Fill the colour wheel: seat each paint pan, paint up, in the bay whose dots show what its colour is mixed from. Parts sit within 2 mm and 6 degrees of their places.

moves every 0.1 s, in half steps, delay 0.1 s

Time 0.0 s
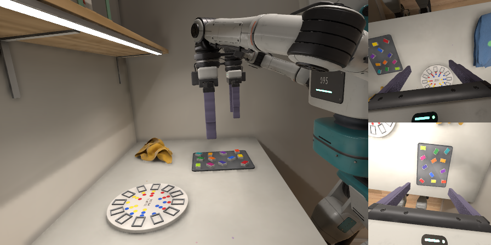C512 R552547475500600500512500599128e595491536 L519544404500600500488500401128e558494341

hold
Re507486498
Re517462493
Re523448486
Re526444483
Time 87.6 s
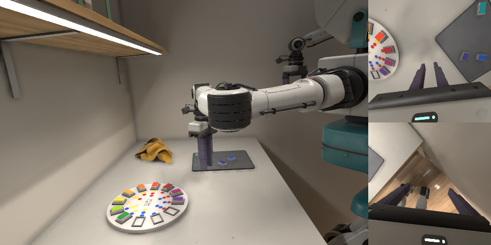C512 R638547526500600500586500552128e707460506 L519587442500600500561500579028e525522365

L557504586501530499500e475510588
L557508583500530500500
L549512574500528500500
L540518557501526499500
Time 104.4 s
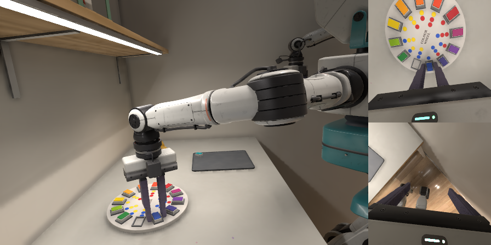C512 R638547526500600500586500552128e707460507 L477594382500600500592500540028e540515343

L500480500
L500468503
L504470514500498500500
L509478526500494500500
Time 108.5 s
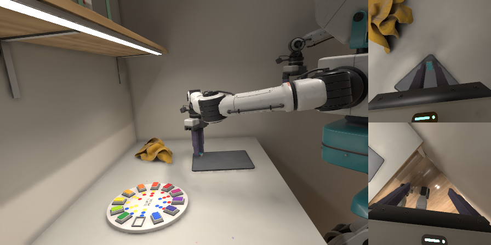C512 R638547526500600500586500552128e707460506 L514596499500600500562500579023e524530424

hold
hold
L500502500500500500494
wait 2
L500484500
L499466499
L494456489500506500500
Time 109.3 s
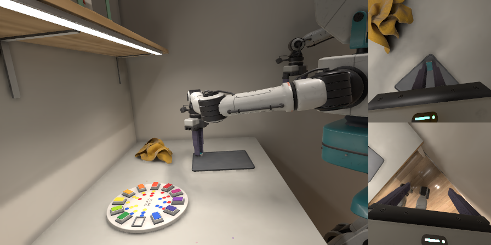C512 R638547526500600500586500552128e707460506 L514595499500600500562500579019e524530424

L490462472500512500500
L479478449500518500500
L469492427499522499500
L464498411499522499500
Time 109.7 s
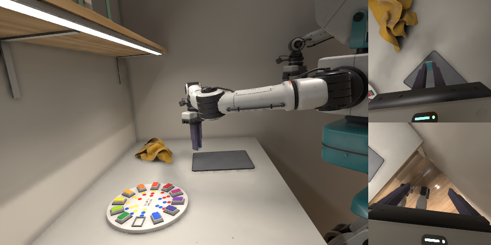C512 R638547526500600500586500552128e707460506 L511587492499600500568500573019e522527418

L462500404500522500500
L461500403500522500500
L459500402499522499500
L461500403499522499500
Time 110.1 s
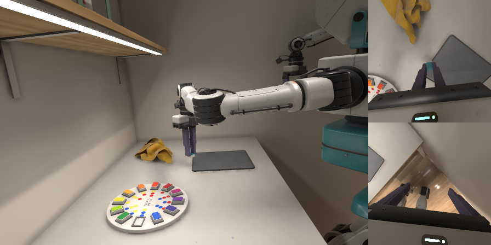C512 R638547526500600500586500552128e707460506 L503587472499600501580500560019e519526398

L461500403499522499500
L461502403499522499500
L461500403500522500500
L461500403500522500500
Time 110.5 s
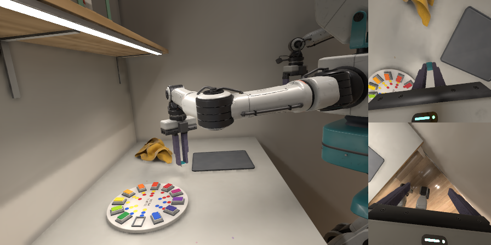C512 R638547526500600500586500552128e707460507 L494587450500600500589500546019e520524380

L459500402499522499500
L461500403499522499500
L461500403499522501500
L461500403499522501500
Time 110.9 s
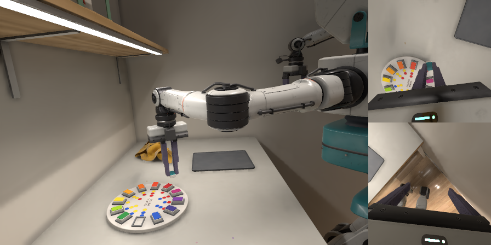C512 R638547526500600500586500552128e707460506 L485587428501600500595499530019e525522365

L461500403500522500500
L461500403500524500500
L459500402499524501500
L459500405499522501500
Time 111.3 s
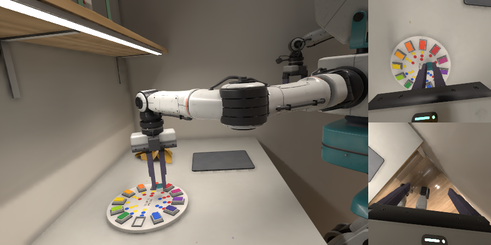C512 R638547526500600500586500552128e707460506 L476587406500600500599500513019e530519355

L462502407500522500500
L467506420500522500500e509502487
L474508436499520501500
L482508460497516500500
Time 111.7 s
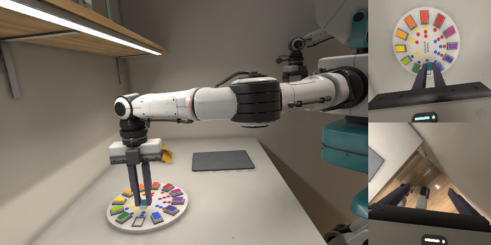C512 R638547526500600500586500552128e707460506 L468587386500600501600500496019e534517350

L492506479497510500500
L497506495
L500506500
L501506501
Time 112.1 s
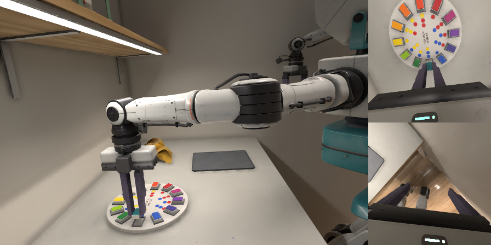C512 R638547526500600500586500552128e707460506 L465589380500600499599500488019e534518350

hold
L500500500
hold
hold
L500508500503500500500
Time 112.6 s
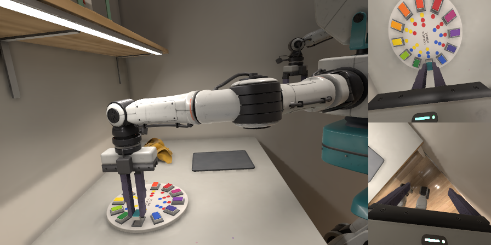C512 R638547526500600500586500552128e707460506 L466590381500600499599500488019e534518350

L499514499
L500516497500498500500
L500514500
L500512500
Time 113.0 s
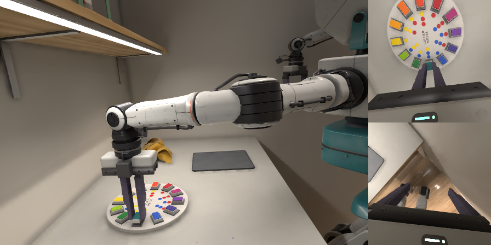C512 R638547526500600500586500552128e707460506 L465592380500600500599500489019e534518350

L500512500
hold
hold
hold
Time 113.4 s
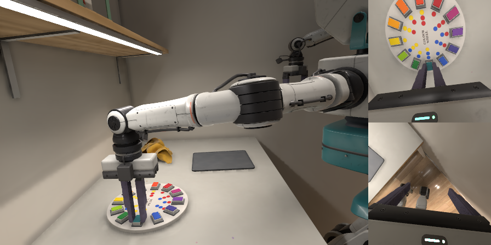C512 R638547526500600500586500552128e707460506 L466594380500600500599500489019e534518350

L500504500500500500510
L500502500500500500509
hold
L500500500
L500494500
L500490500
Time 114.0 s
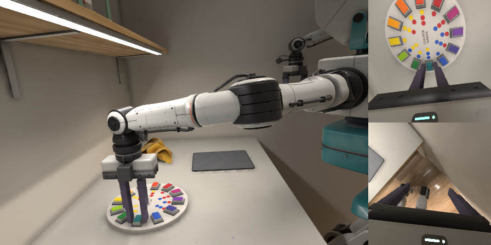C512 R638547526500600500586500552128e707460506 L465594380500600500599500489028e534518350

L500476500
L501458501
L510446501
L520440502500500500540
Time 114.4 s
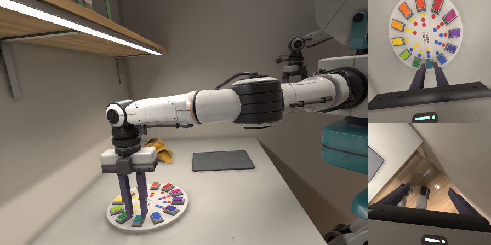C512 R638547526500600500586500552128e707460506 L466589381500600500599500489028e534517349

L540438503500500500540e518498473
L558438507500500500540
L570440509500500500540
L573444509499500499540
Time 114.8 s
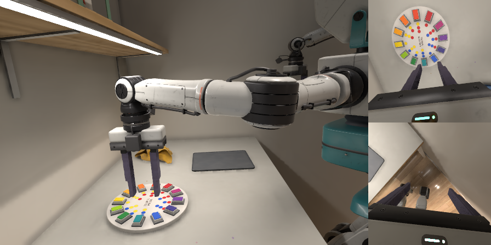C512 R638547526500600500586500552128e707459507 L474575381499600500599501489064e539516344

L567460509500500497540
L553480507500500497540
L534492504500502497535
L517498502
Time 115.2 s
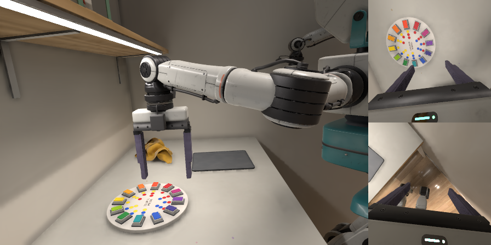C512 R638547526500600500586500552128e707459507 L488566383499600499599501489111e546515337

L507500501501500499500
hold
hold
hold
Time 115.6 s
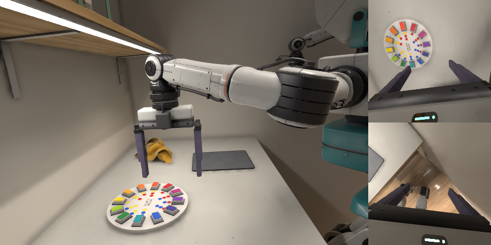C512 R638547526500600500586500552128e707459507 L490565383500600500599500488128e547515336

hold
hold
hold
hold
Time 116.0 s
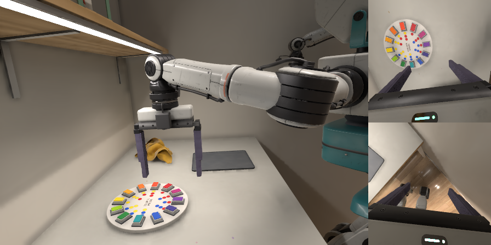C512 R638547526500600500586500552128e707459507 L490565383500600500599500488128e547515336

hold
hold
hold
hold
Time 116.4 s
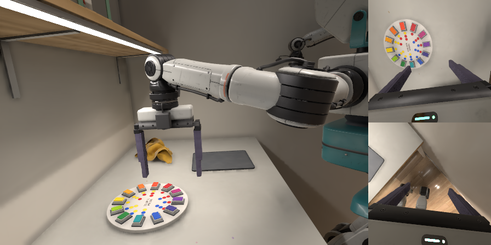C512 R638547526500600500586500552128e707459507 L490566383500600500599500488128e547515336

done
